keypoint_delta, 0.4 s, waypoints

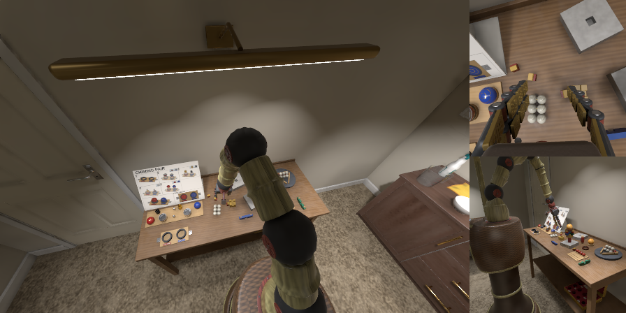R -79 915 560, -12 94 33, 99 9 8, 66. Camera 1057, 0 71 71, 100 0 0

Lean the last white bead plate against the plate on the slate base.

R450550439519512489520499482
